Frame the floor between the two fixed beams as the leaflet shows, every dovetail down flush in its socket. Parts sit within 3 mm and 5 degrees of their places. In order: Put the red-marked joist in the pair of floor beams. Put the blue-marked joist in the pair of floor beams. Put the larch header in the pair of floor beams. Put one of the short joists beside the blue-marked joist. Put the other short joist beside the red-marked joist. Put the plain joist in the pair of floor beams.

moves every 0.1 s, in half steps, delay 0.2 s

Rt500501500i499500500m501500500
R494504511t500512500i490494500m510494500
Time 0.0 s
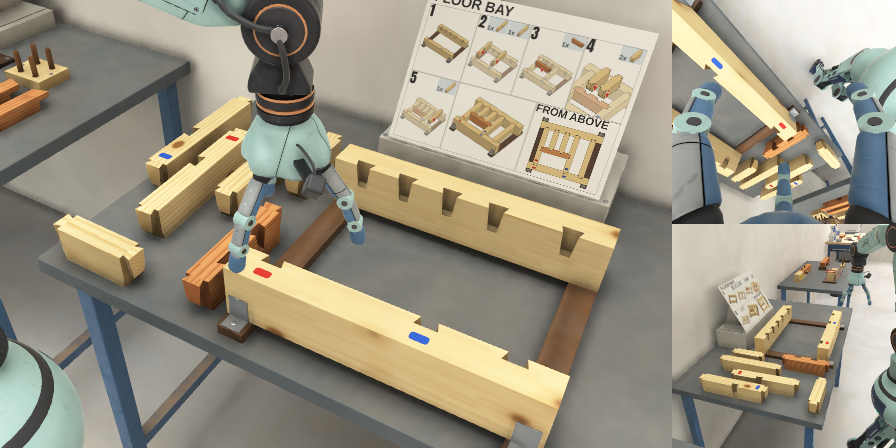C540 R489626401500600500401500513142t500418647i571541647m429541647e406537400

R488510528500502500500
R477520554500510500500t500510499i491495499m509495499
R466528578500522500500t500507499i491495499m509495499
R460532592500540500500t500506500i490495500m510495500
R458534596500558500500t500505500i490494500m510494500
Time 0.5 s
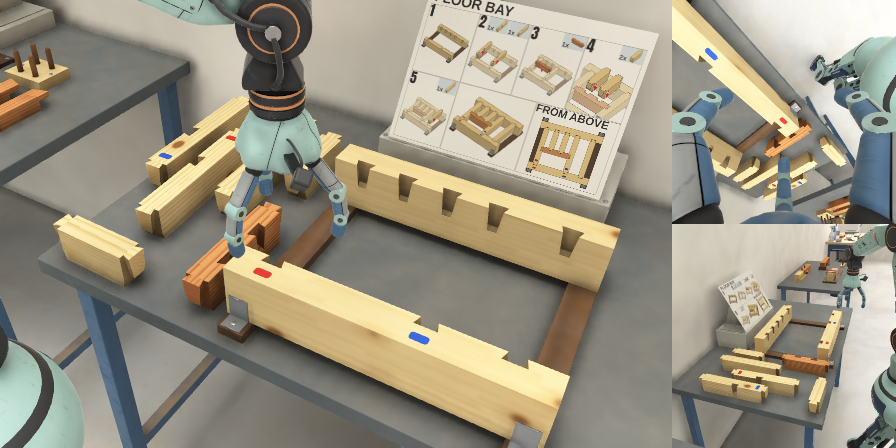C540 R484631412500600499402500521118t500433646i558533647m442533647e403537402

R461532590503570500500t500506500i489494500m511494500
R463530586503576500500t500507500i490494500m510494500
R464528582503580500500t500508500i496497500m504497500
R464530579501580501500t500509500i496497500m504497500
R463530581501580501500t500509500
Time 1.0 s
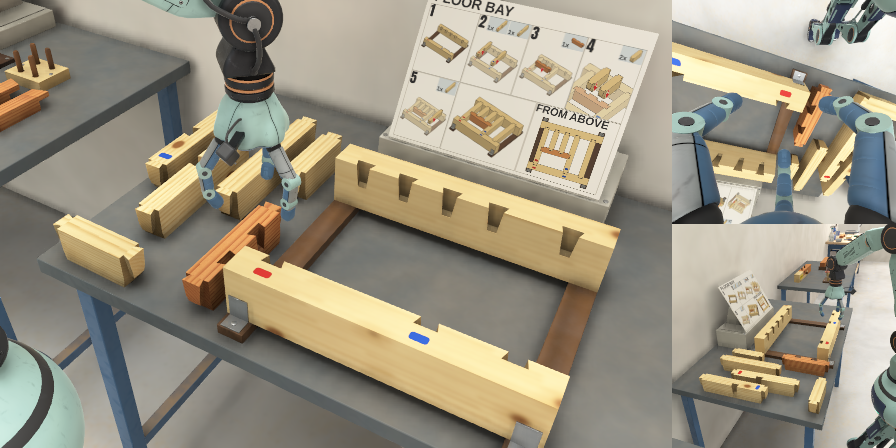C540 R474639436500600499435501576089t500443647i543525647m457525647e401537407

R466528581503578500500t500501500i494497499m506497499
R466528581503580500500t500513499i480489496m520489496
R466530581501582501500t500506499i493496499m507496499
R467528579501580501500t500501500i506503501m494503501
R466528581501578501500
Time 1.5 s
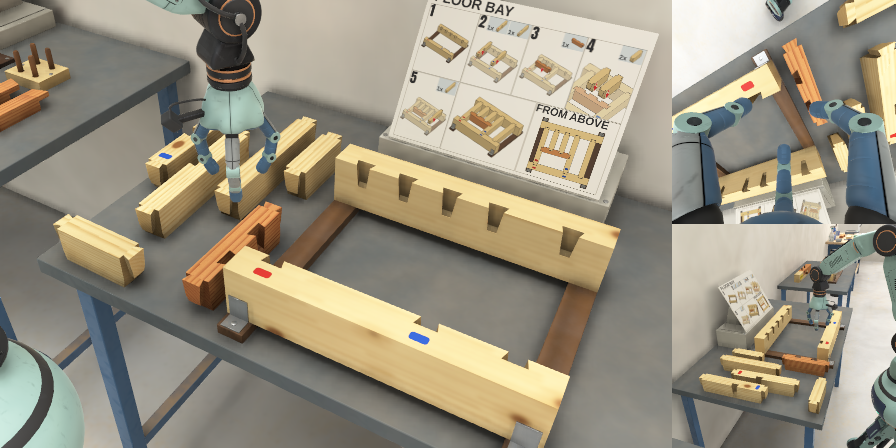C540 R464647459500600499505501600058t500457646i530517644m470517645e403540415

R464528582501580499500
R466528581501580499500
R464530579503580500500i501501500m499501500
R466530581501580501500
R466528581501580501500
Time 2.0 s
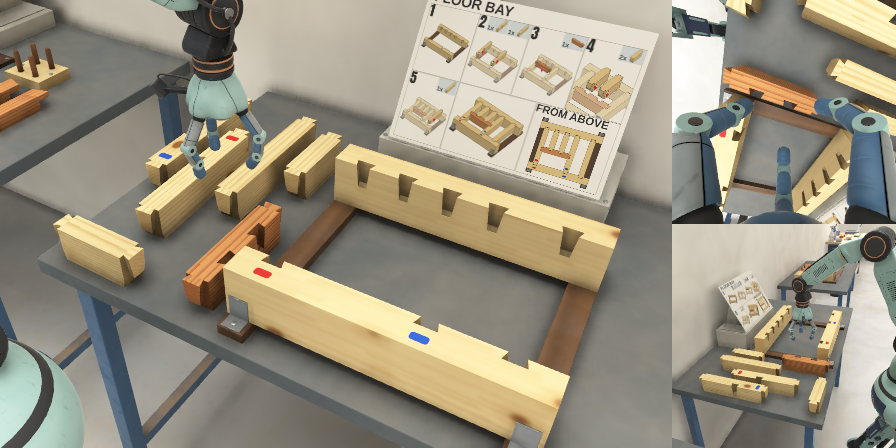C540 R454655481500600499572500570078t500453646i541523646m459523646e406545426

R466528581503580500500
R464530582503580500500
R464532579503578500500
R464538582500576500500
R463546586500572500500
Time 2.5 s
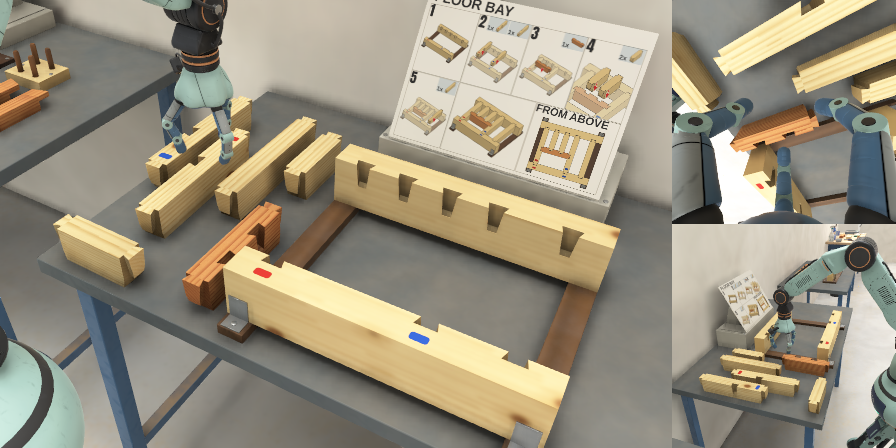C540 R445663503500600500600500503079t500453646i541524646m459524646e407554440

R466558584503558500500
R469566572503540500500
R480562549503524500500
R491552525
R498532507
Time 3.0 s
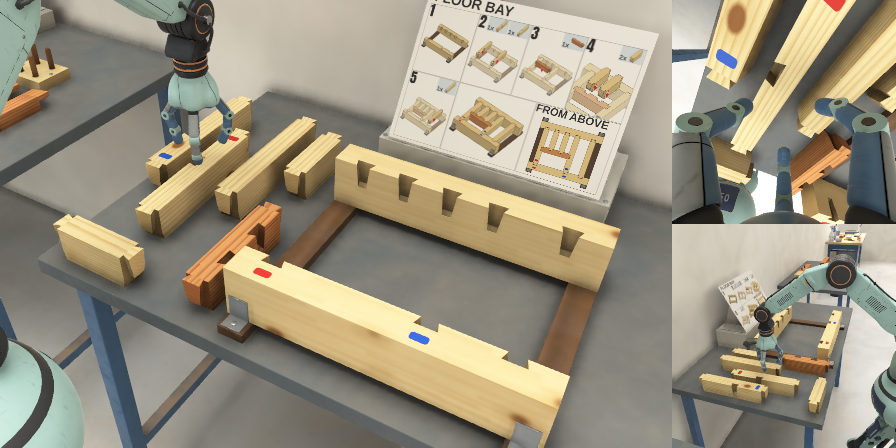C540 R436679523500600499590500457079t500453646i541524646m459524646e408568455

R500514500
R501502499500500500500
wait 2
R500502500
R501514499
R504530499
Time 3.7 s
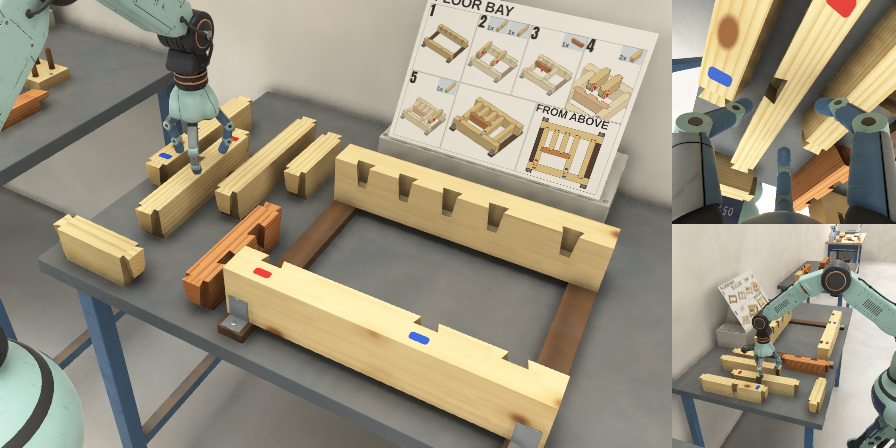C540 R436683523500600500590500457079t500453646i541524646m459524646e408571457

R504538499
R501538499t500506500i495497500m505497500
R500532500t500512500i490494500m510494500
R499524501t500512500i490494500m510494500
R500514500t500498500i490494500m510494500
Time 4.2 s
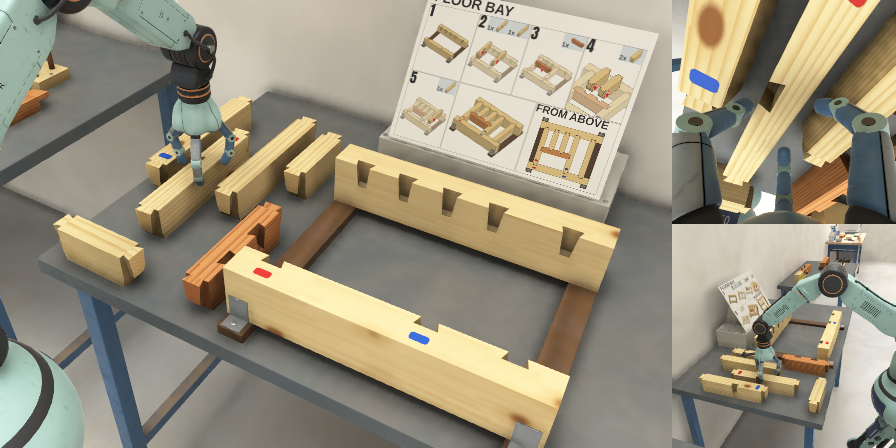C540 R436692523500600500590500457069t500457647i537521647m463521647e410575460

Ri496498500m510494500
Ri502501500m510493500
Rt500507499i496497498m503497498
Rt500516497i487492495m509494495
Rt500522495i479487492m516490491
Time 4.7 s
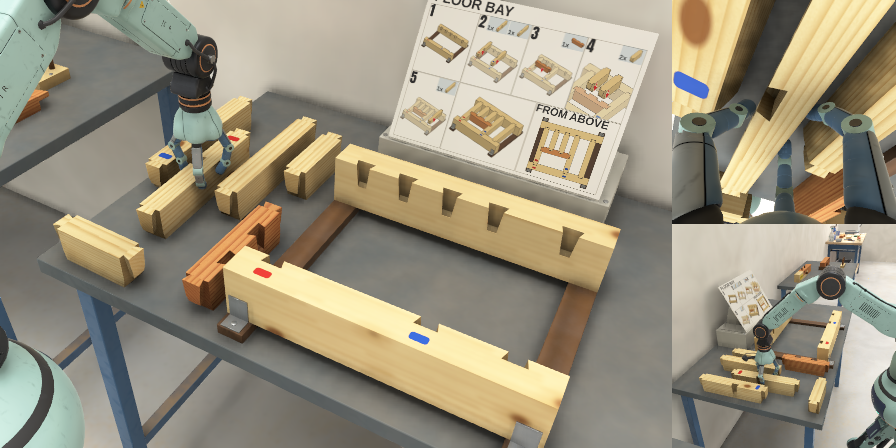C540 R436694523500600500590500457056t500456647i530518646m475516647e410576461

Rt500521495i482488493m516488492
Rt500523494i488488495m512487494
Rt500522494i494487496m507487496
Rm505487496
R500496500i496486496m505486496
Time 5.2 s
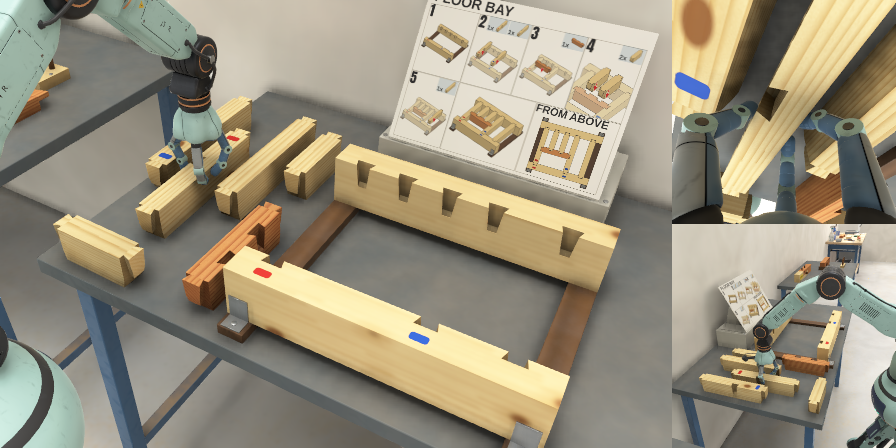C540 R436694523500600500590500457041t500459647i517515643m484515643e410576461

R500480500
R500458500i496485496m504485496
R500426500
R501402499500498500500i497486496m502485496
R506388495501482499500
R512390489501462499500
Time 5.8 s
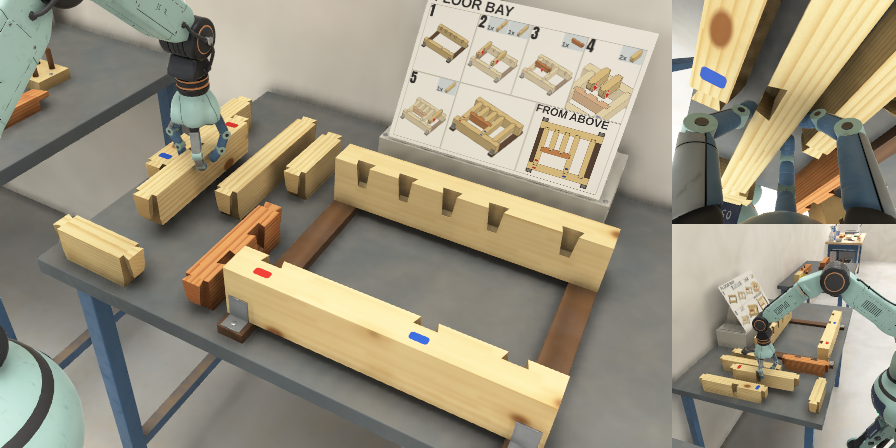C540 R437677523500600500591500459041t500458647i517514644m483514644e408569456

R522410482500442500500i498485496m502485496
R532436476500428500500
R539456472501422499500i499485496m501484496
R544466468500418497500
R547476465500420497500t500524493i500485497m500484497
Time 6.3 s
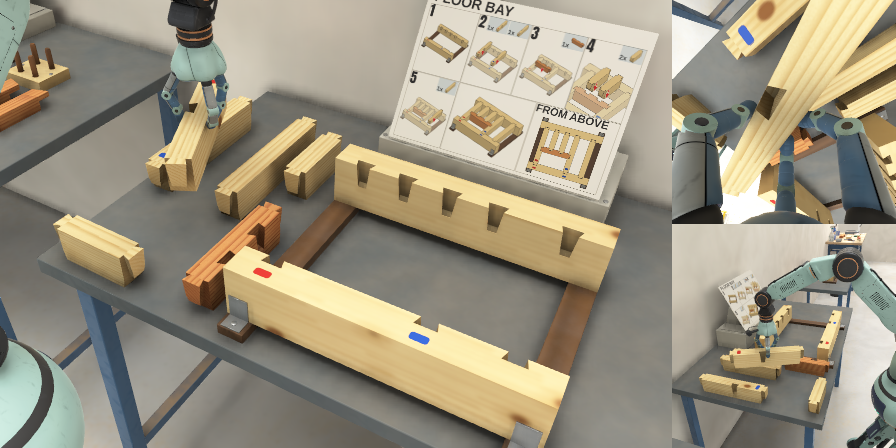C540 R443658518501600502599499512042t500458647i518514644m483514644e407559446

R548484464500418497500
R550490462499418496500i501485497m499485497
R550494462499420496500
R548496464497420497500i489491493m510491493
R550498462497418497500
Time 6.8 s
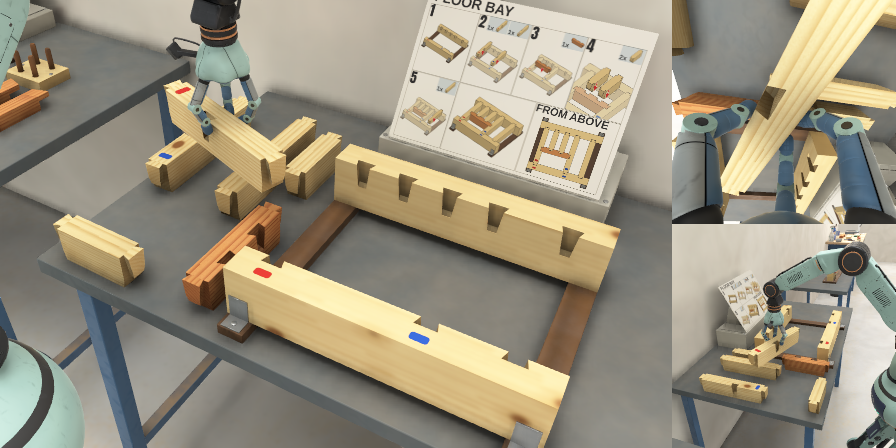C540 R457655508503600503563496577042t500458647i518513644m483513644e411555440

R550498462499418496500
R550496462499420496500t500522494i493488495m507488495
R551496464499418496500
R551498464497420494500i495487496m505487496
R550498462497420494500
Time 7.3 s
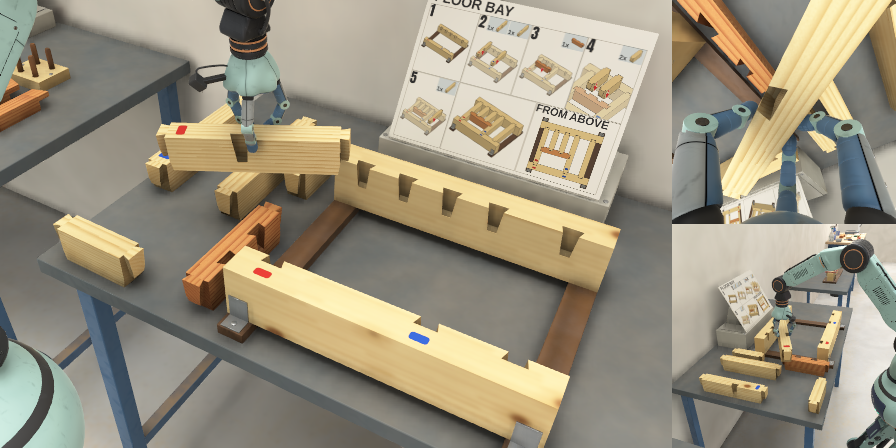C540 R472655497503600504484496599039t500459647i514515642m486516642e416555436

R550498462497420494500
R551498461497420494500m504486496
R555498460497422494500
R557500458496436496500
R555502457496452496500i496486496m504486495
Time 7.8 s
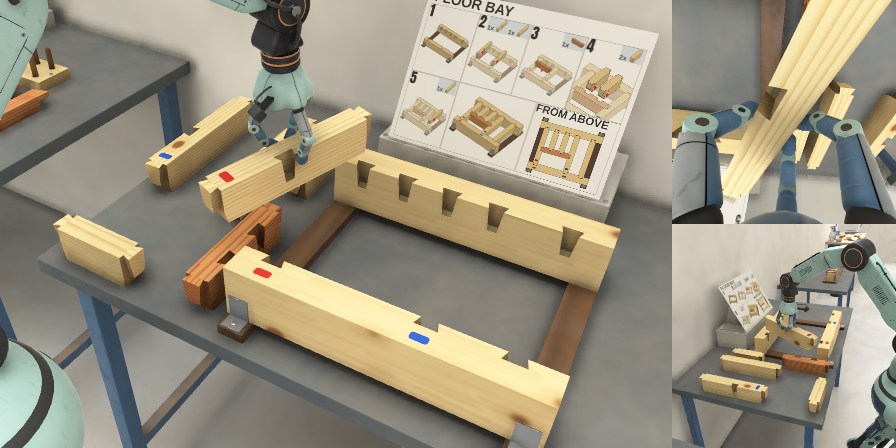C540 R485655487504600505426500567039t500459647i514515643m486515643e422555432

R545508466499472496500
R529514479500488497500
R513510491
R504500496
Ri497486496m503486496
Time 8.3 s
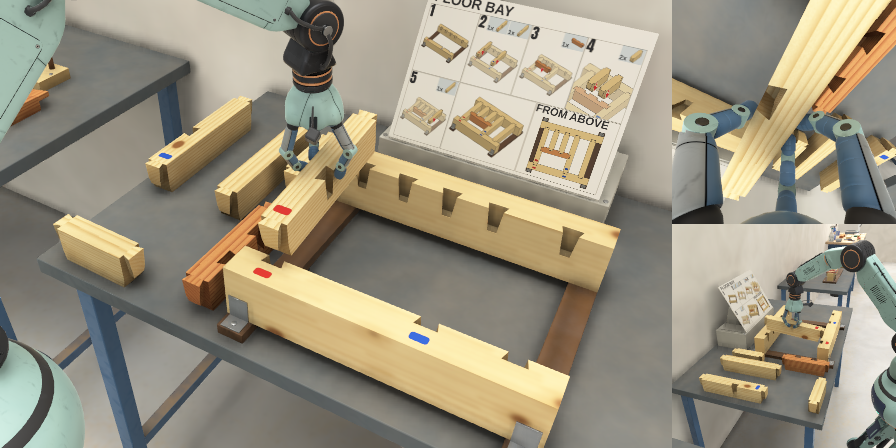C540 R495658480505600505412502547039t500459647i514514643m486515643e428558430

hold
hold
R498506504496502501500
R497516508491502502500
R498522507t500523493m502485496
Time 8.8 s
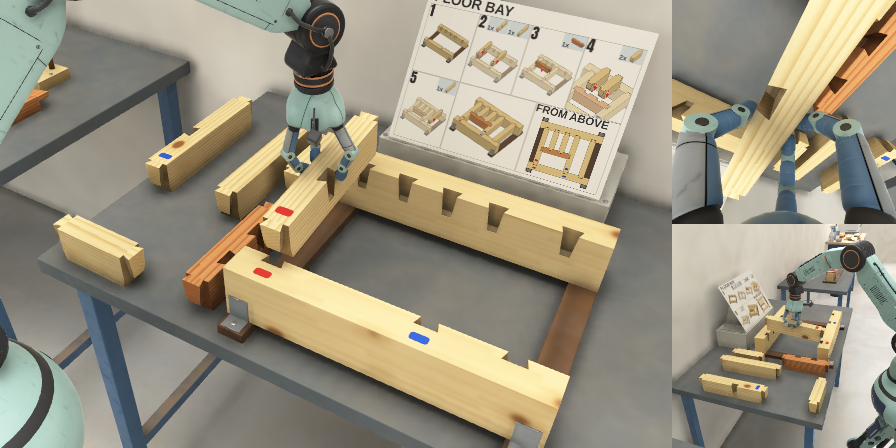C540 R495658480505600504412502548039t500458647i514514643m486515643e428558431

R500520503
R500520500
R500522500i498486496
R500520500
R500516500
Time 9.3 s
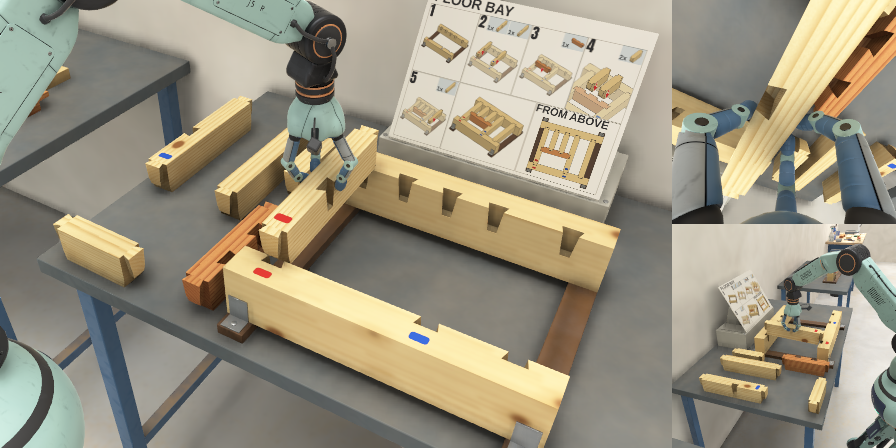C540 R495666481504600501412503548039t500458647i514514643m485514643e430562434

R499510499499500501500
R499506499i499486496m501486496
R500506500496500501500
R500508500493500501500
R500508500494500503500i500486497m501486497
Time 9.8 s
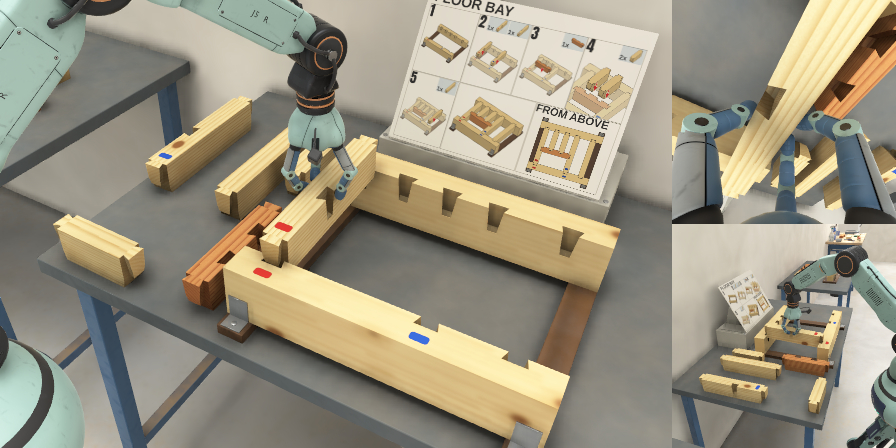C540 R495669481503600500412503548039t500458647i514514643m485514643e432564435

R500508500494500503500
hold
hold
hold
Ri501486497m501485496
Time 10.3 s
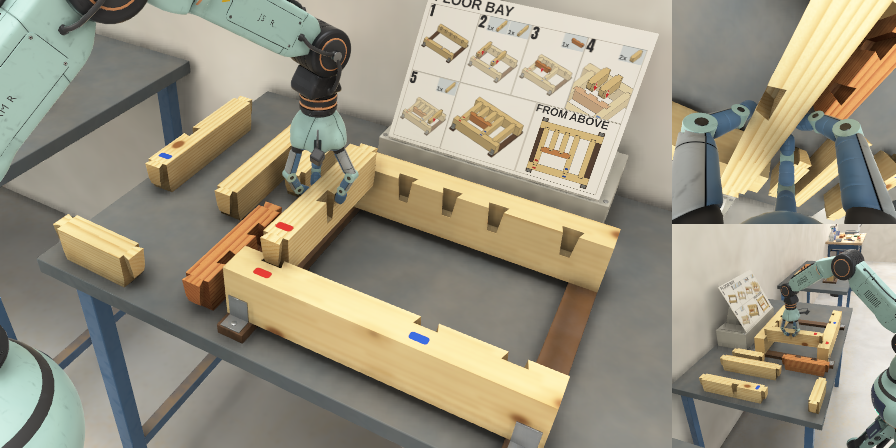C540 R495671481501600496412503547039t500458647i514514643m484514643e433566437

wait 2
R500510500i502486498m501485497
R500522500501500501500
R500528500
R501530499
R500526500
R500526500i501486497m499486497
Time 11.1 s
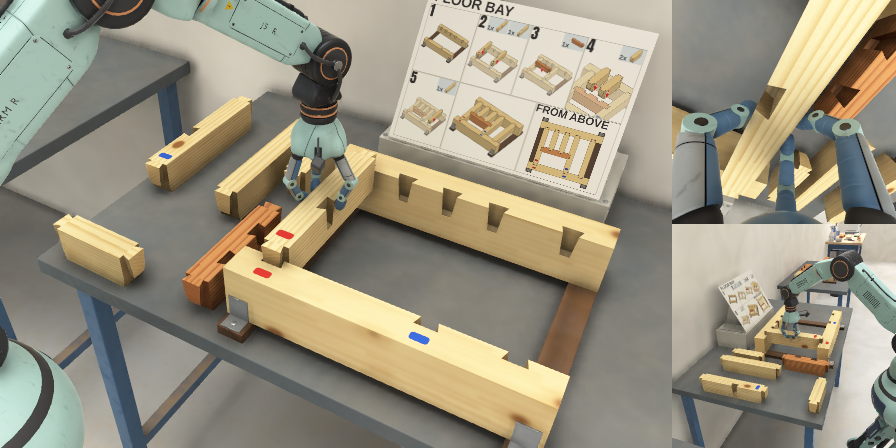C540 R495676481500600496412502547039t500457647i515513644m485513643e435569438

R500524500
R500516500
hold
R501504499
hold
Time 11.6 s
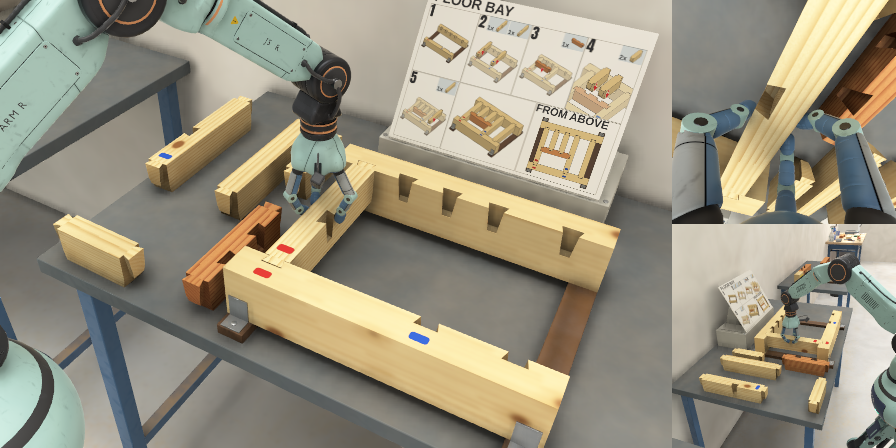C540 R495681481501600497412502547039t500457647i515513643m485513643e436571439

hold
Rt500513497i499496499m501496499
Rt500501500i500500501m501500500
Rt500498500i502501500m498501500
Rt500495500i504501500m496501500
Rt500490500i518507502m482507502
Rt500488500i528512503m472511503
Rt500495500i524509502m476509503
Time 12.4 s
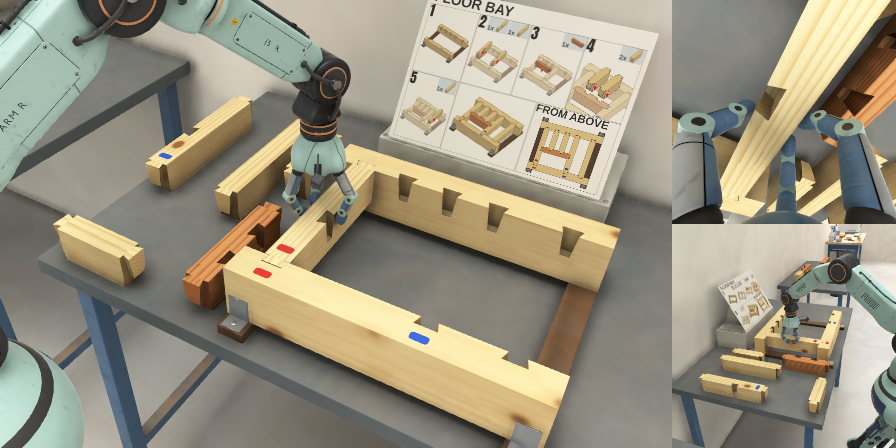C540 R495682481501600497412502547059t500449647i525519645m476519644e436571439

Rt500503500i512504501m487504502
R500498500t500506499m496500500
R500486500m500499500
R500472500t500502500
R499452499
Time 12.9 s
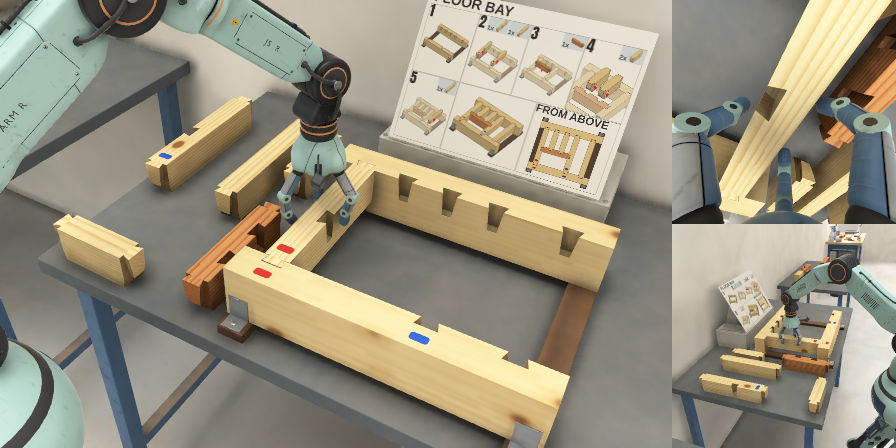C540 R495680481501600497412502547082t500451646i542525647m458525646e436571439

R499440499
R500446500
R500460500
R500478500
hold
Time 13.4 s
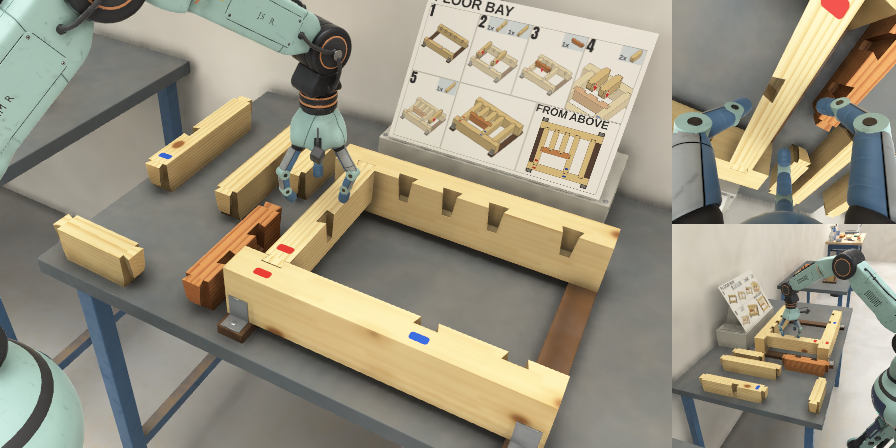C540 R495668481501600497412502547082t500451647i542525647m458524646e433565436

hold
hold
B500499499
B502495494
B504489486
B506482478
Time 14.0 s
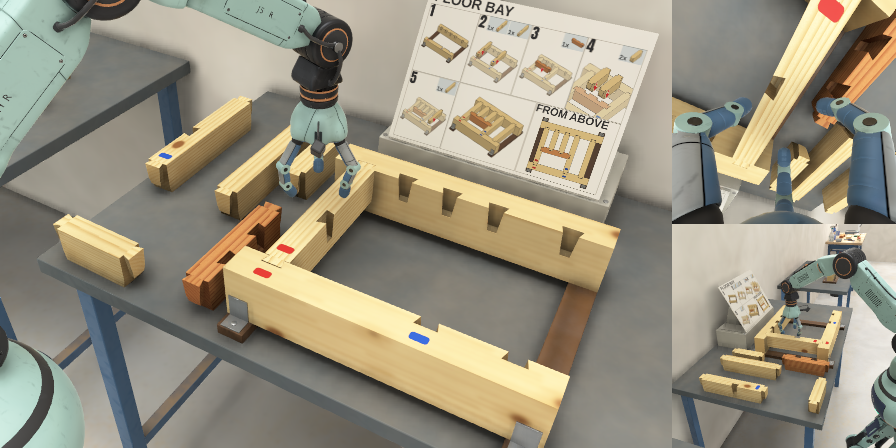C540 R496667480501600497412502548082t500451647i542525647m458524646e433565436

R504502502 B508476471
B509472466
B510468462
B511466459
B512465458
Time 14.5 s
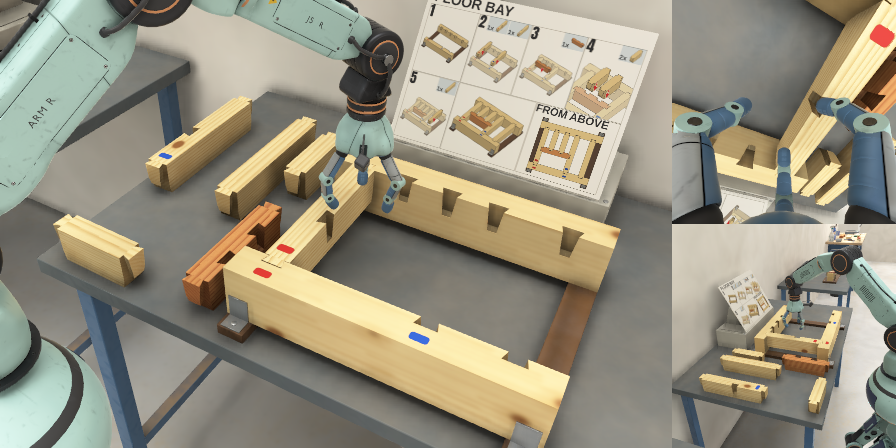C540 R522667468500600497419502559082t500451647i542525647m458524646e452565432

B511465458
B510466460
B510469462
B509473466
B508477472
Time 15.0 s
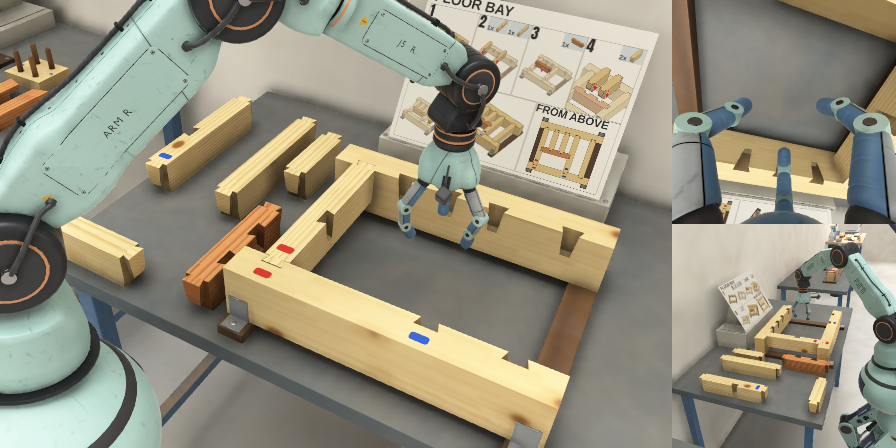C540 R549667450500600497428502569082t500451647i542525647m458524646e476565423

B506483480
B503489487
B501496494
hold
hold
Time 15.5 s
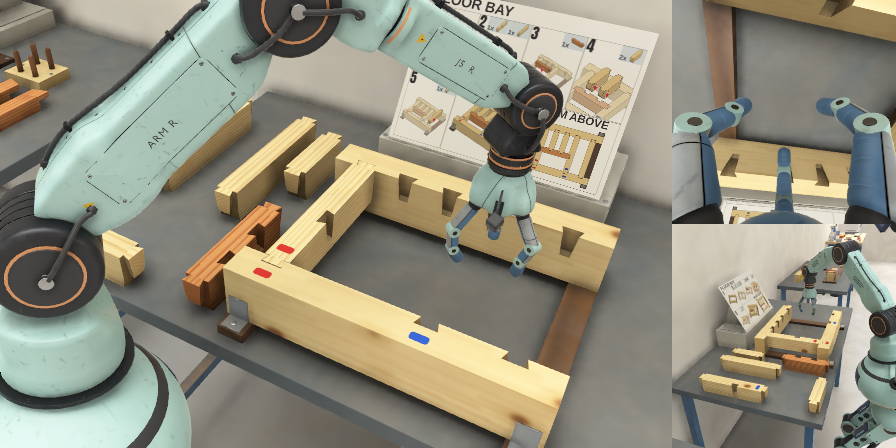C540 R561667439499600497433502574082t500451647i542525647m458524646e487565418

hold
hold
R491490508t500495500i504502500m496502500
R475480523500502500500i505502500m495503500
R452480545500508500500m496502500
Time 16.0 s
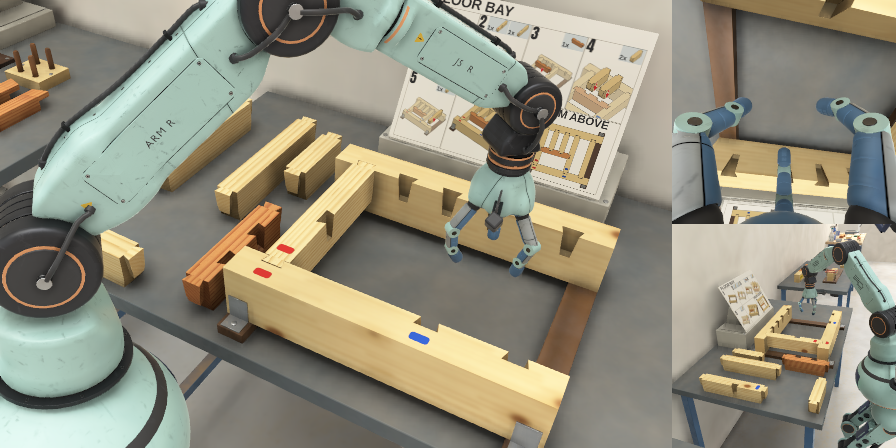C540 R560666440499600497433502574083t500450647i543525647m458525646e486564418

R428488566500514500500
R416494580500526500500
R407498585500538500500
R409500584501548499500
R412500581501556499500
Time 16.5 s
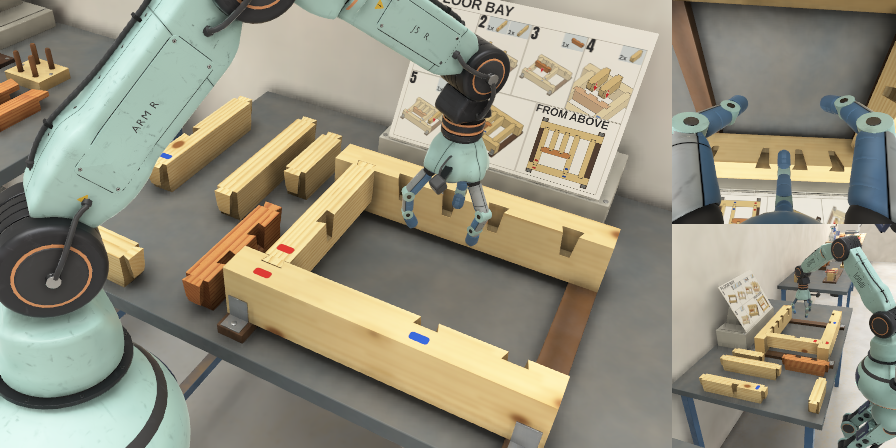C540 R538663461500600496453503588091t500446647i547527647m454527646e474557425

R413500583501560499500
R413500583501562501500
R413500580501564501500
R415500579501562499500
R415500582501564499500
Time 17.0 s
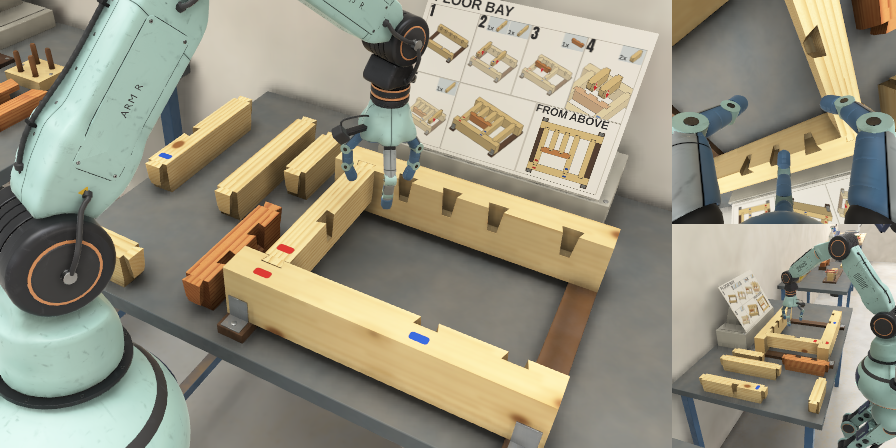C540 R515663483500600497508503600091t500446647i547527647m454527646e463554432

R413500583503564500500
R415500582503562500500
R413500580501562501500
R413500580501564501500
R413500583503564500500
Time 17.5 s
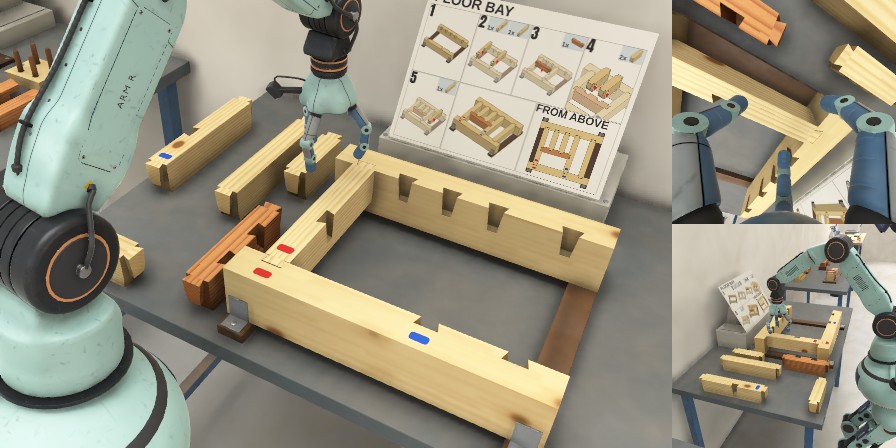C540 R491663506500600498563502577091t500446647i547527647m454527646e454555441

R416500580503562500500
R415500579501562501500
R413500580500562500500
R415500582501564499500
R415500582503564500500
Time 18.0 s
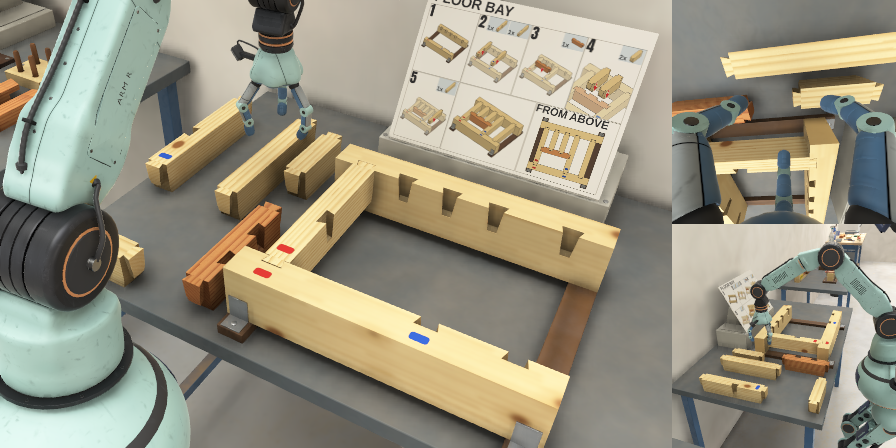C540 R470663526500600498594501534091t500446647i547527647m454527646e445562452

R413500580503562500500
R412502581503560500500
R412506584503558500500
R416520580501550501500
R419542577501542501500
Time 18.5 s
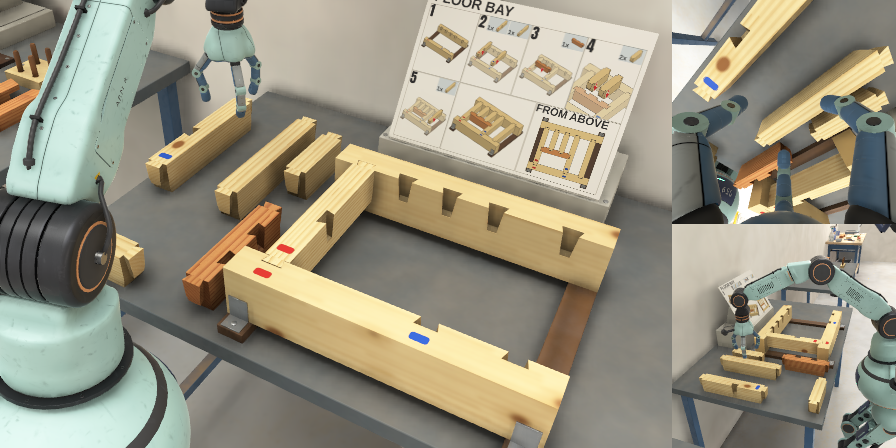C540 R444664551500600500596500473091t500446647i547527647m454527646e436575466

R441566557503528500500
R465580535503516500500
R485568516501508501500
R494550505
R500526500
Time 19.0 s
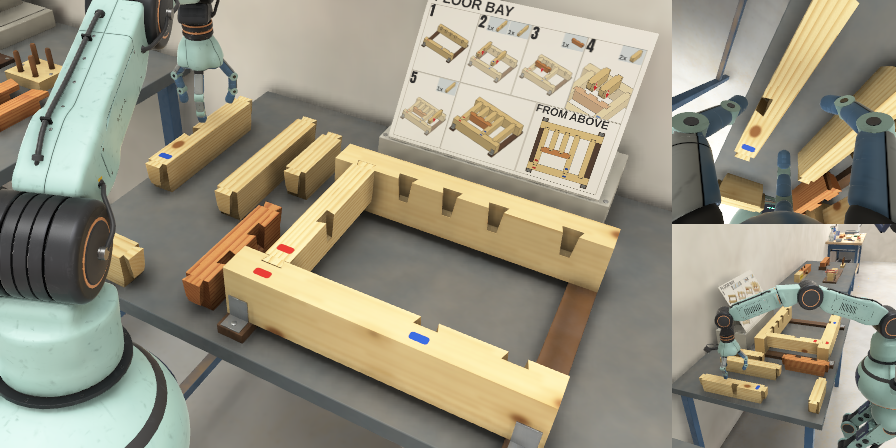C540 R432681562500600500589500454091t500446647i547527647m454527646e429596477

hold
hold
hold
hold
R501516499
R503534497500500497500
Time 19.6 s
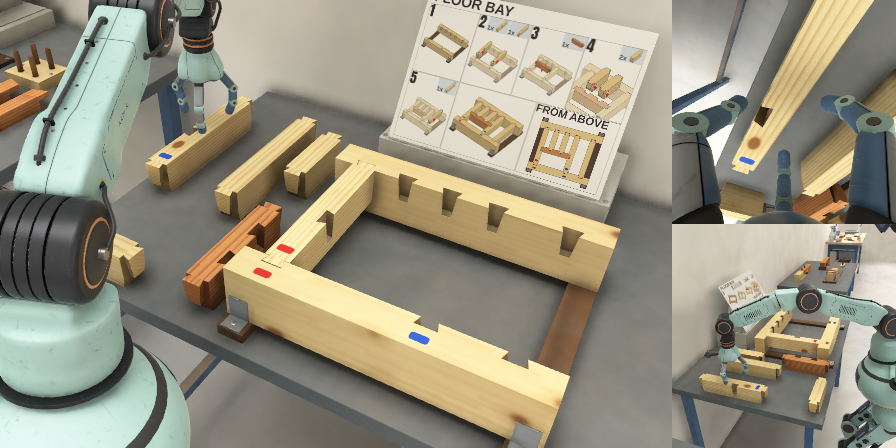C540 R432683562499600500589501455091t500446647i547527647m454527646e429597478

R503542497
R500542500t500506500i495497500m505497500
R500536500t500512500i489494500m511494500
R500528500t500512500
R500514500t500512500i490494500m510494500
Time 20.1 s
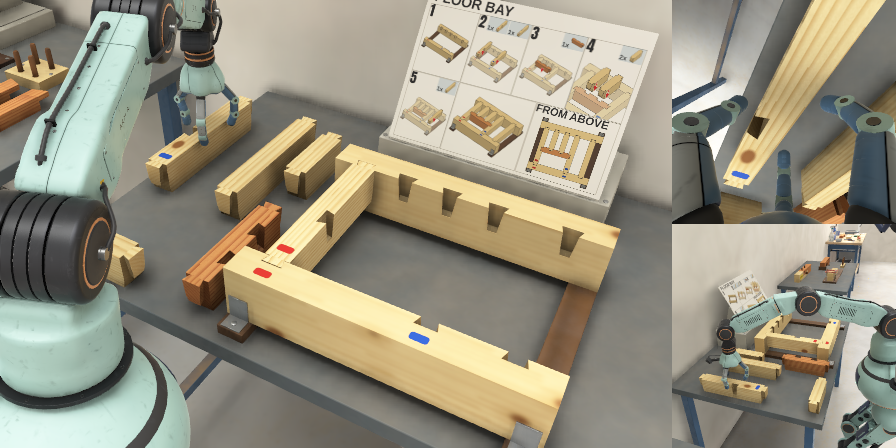C540 R432693561501600500589499455081t500452647i542524647m458524647e429601479

Rt500512500i490494500m510494500
Rt500500499i490494500m510494500
Rt500498499i501500500m510493500
Rt500503499i500499499m505496499
Rt500513498i493495497m505495497
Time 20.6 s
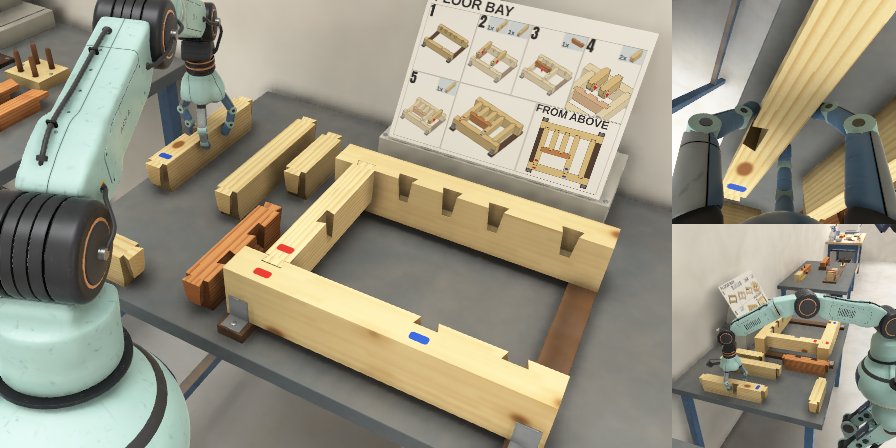C540 R433695561501600500589499455058t500458647i530518647m472518647e429602479

Rt500519496i482489494m514490493
Rt500522494i478486491m520486490
Rt500522494i484486493m517486492
Rt500522493i491487495m510486494
R500496500i496487496m504486496
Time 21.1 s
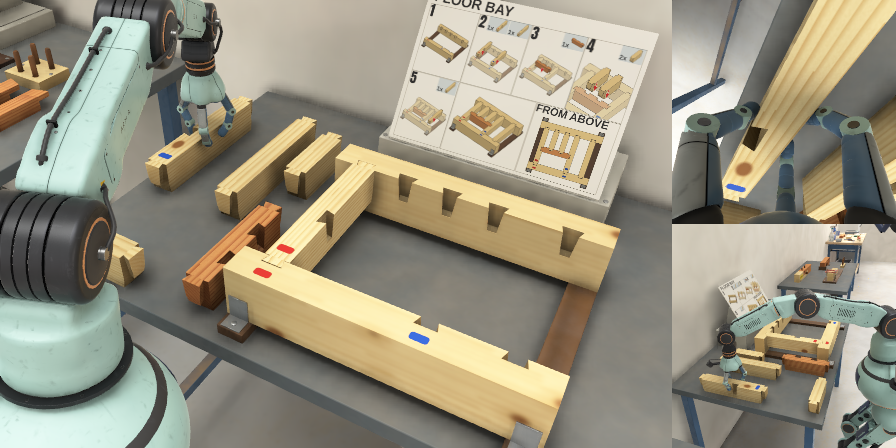C540 R432695561501600500589500455043t500461647i519517644m483517643e429602479

R500480500i496486496m504485496
R500456500
R500422500i497485496m503484496
R501396499
R509380492
